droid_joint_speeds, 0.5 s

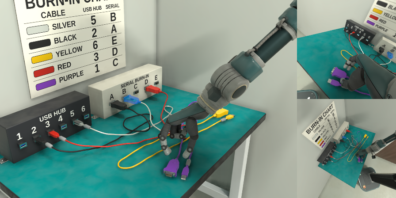R joints -63 32 8 106 -6 -6 69, 152 -326 48, 13 28 -95, 91 -42 0, 33, tips 15 24 124, 24 72 125, 6 72 125, -10 40 65, -21 39 59. Torso joints 915. Base. Camera 260 335 486, -5 -92 -40, -100 5 0

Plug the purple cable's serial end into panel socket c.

[0.18, -0.03, -0.10, -0.17, -0.01, 0.03, -0.04, 0.64, 0.000, 0.000, 0.001, 0.000, -0.002, 0.001, 0.000, -0.002, 0.001, 0.000, 0.000, -0.001, -0.002, 0.000, 0.001, 0.000, 0.000, 0.000, 0.000]
